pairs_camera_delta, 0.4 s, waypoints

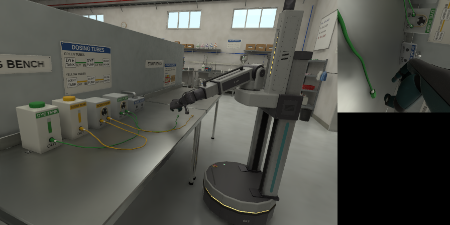R 55 -15 1446, 13 36 93, -99 -5 15, 15, tips 15 23 122, 15 71 123, 6 36 87, -9 32 78, -19 32 70. Base. Camera 443, 6 -96 -27

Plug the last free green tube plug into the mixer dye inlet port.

position x=+0 y=+0 z=+0 rotation rx=+0.1 ry=+0.0 rz=+0.0 grip=-1 thumb thumb_x=+0 thumb_y=+0 thumb_z=+0 index index_x=+0 index_y=+0 index_z=+0 middle middle_x=+0 middle_y=+0 middle_z=-1 ring ring_x=+0 ring_y=+0 ring_z=-1 little little_x=+1 little_y=+0 little_z=+0 | base forward=-13 left=-28 turn_left=+0.0
